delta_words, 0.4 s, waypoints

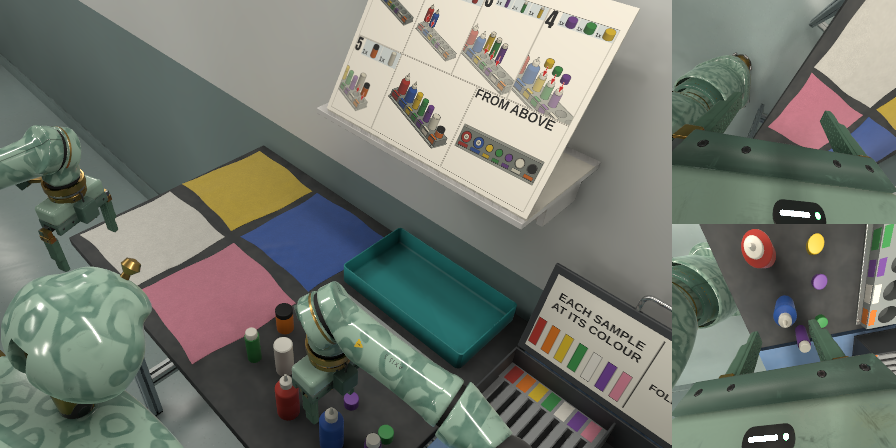R -7 822 511, 0 100 0, 73 0 68, 66. L -460 741 787, 1 100 -1, 47 0 88, 110. Base. Camera 962, 0 66 75, 100 0 0

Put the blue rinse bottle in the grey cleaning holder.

R down 56 away 2 tipaway 0 close 7 L right 0
